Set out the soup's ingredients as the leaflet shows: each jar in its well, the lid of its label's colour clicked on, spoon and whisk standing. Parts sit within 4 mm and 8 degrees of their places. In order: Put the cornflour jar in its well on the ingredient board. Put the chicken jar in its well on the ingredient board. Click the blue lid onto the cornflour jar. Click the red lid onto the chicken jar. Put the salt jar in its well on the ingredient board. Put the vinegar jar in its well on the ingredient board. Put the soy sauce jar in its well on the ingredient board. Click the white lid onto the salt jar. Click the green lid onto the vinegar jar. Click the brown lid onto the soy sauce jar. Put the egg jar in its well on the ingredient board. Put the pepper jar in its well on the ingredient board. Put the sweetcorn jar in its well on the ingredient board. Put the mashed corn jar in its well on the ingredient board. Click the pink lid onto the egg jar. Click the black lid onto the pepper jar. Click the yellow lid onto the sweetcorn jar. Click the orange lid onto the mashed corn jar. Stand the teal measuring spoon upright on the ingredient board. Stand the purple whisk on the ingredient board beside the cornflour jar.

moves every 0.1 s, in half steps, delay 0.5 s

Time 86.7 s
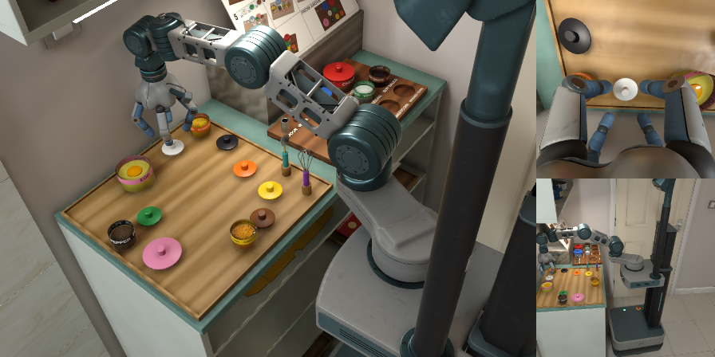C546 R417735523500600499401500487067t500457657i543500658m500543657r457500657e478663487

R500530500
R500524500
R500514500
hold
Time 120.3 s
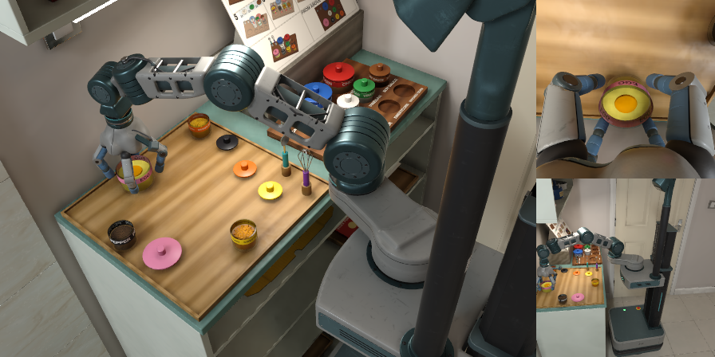C546 R398743496495600504401495486095t500443657i557500658m500557658r443500658e469663472

Rt500503500i496500500m500496500r504500500
Rt500501500i498500500m500498500r502500500
Rt500513498i480500496m500480496r519500496
Rt500525493i463500488m500463488r536500488
Rt500530489i455500481m500455481r545500481
Rt500526491i460500484m500460484r540500484
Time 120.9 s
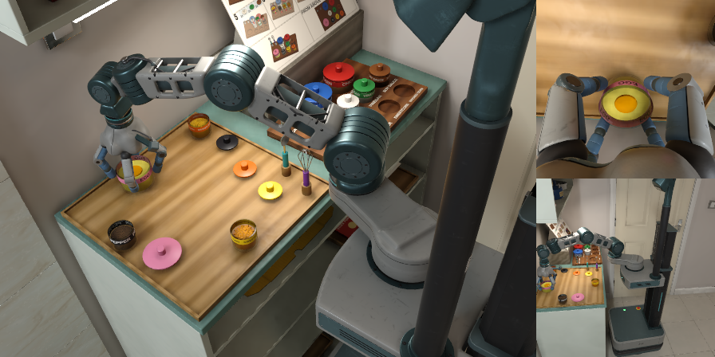C546 R398743496495600504401495486081t500450657i550500658m500550658r450500658e469663472

R506488502t500523493i464500487m500464487r536500487
R514470505t500521494i467500488m500466488r533500488
R536456511i468500489m500468489r532500489e537474510
R566454521t500520495i469500490r531500490
R590462533m500469490
R602472537
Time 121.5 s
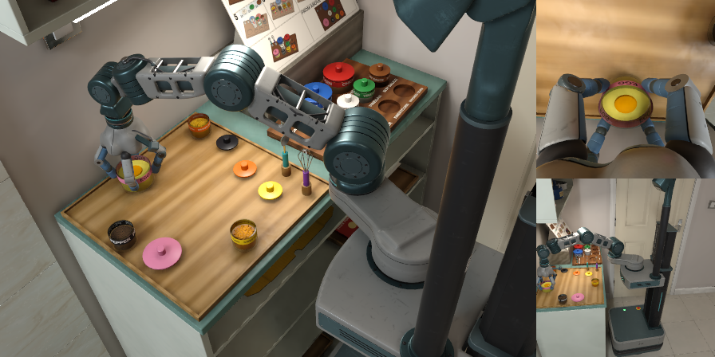C546 R398743496495600504401495486076t500453657i548500657m500548657r452500657e469663472

R605480536t500519495
R606482537i470500490
R605482536
R605484536
